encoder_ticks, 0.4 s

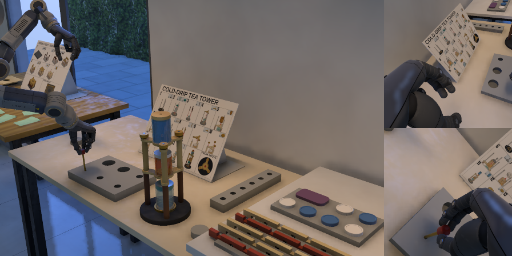R joints 62 -28 -38 98 16 -53 -62, 366 -141 115, 0 0 -100, 91 41 0, 10, tips 16 34 124, 24 60 125, 6 59 125, -10 40 59, -21 41 53. L joints 26 33 -14 98 53 -107 -13, 463 159 396, -24 -35 -91, -82 58 0, 32, tips 15 -24 124, 24 -70 125, 6 -70 125, -10 -40 66, -21 -39 60. Torso joints 736. Base. Camera -240 -1643 772, 56 76 -35, 80 -60 -2
2759,1729,1613,3158,2229,1443,1339,10,16,34,124,24,60,125,6,59,125,-10,40,59,-21,41,53,2346,2418,1889,3161,2656,828,1899,32,15,-24,124,24,-70,125,6,-70,125,-10,-40,66,-21,-39,60,736,0,0,2048

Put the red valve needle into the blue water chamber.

2787,1763,1566,3330,2192,1253,1427,0,17,46,120,23,53,123,6,53,123,-11,42,57,-21,42,51,2346,2420,1889,3161,2657,827,1902,32,15,-24,124,24,-71,125,6,-70,125,-10,-40,65,-21,-39,60,735,0,0,2048
